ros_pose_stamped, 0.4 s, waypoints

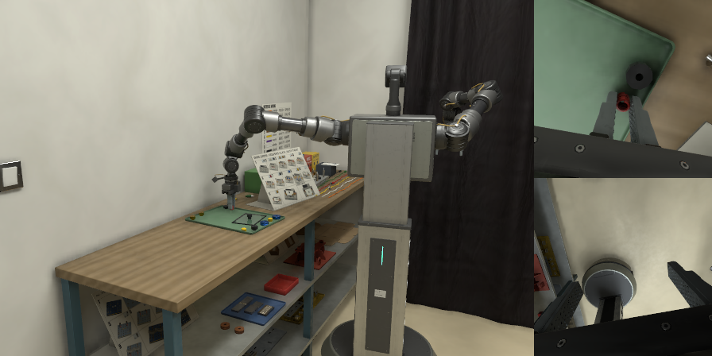R 568 -274 256, 0 0 -100, 0 -100 0, 110. L -19 748 25, 0 0 -100, 100 -9 0, 17. Base. Camera -1973 -104 612, 93 32 -20, 32 -95 0
right_pose: {position: {x: 0.5680, y: -0.2741, z: 0.2556}, orientation: {x: 1.000, y: 0.000, z: 0.000, w: 0.000}}
right_gripper: {position: 0.1100}
left_pose: {position: {x: -0.0189, y: 0.7484, z: 0.0250}, orientation: {x: -0.739, y: -0.673, z: 0.000, w: 0.001}}
left_gripper: {position: 0.0173}
base: {forward: 0.0000, left: 0.0000, turn_left: 0.000}

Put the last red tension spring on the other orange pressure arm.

right_pose: {position: {x: 0.5675, y: -0.2737, z: 0.2560}, orientation: {x: 1.000, y: 0.000, z: 0.000, w: 0.000}}
left_pose: {position: {x: -0.0189, y: 0.7484, z: 0.0450}, orientation: {x: -0.739, y: -0.673, z: 0.000, w: 0.001}}
left_gripper: {position: 0.0004}
base: {forward: -0.0001, left: 0.0000, turn_left: 0.000}
